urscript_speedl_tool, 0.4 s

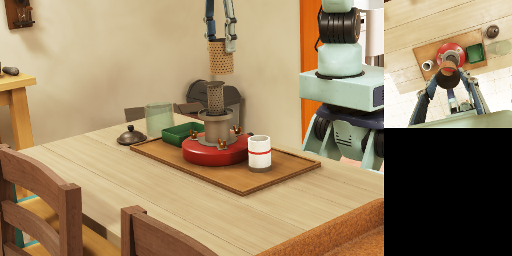R 56 242 1521, 0 100 -1, -59 1 80, 61. Base. Camera 547, -2 29 96, 100 7 0

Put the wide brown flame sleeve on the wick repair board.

speedl(in_tool([-0.093, -0.153, 0.110, -0.01, -0.01, 0.00]), a=5)
rq_move(158)
set_base([0.000, 0.000, 0.000])
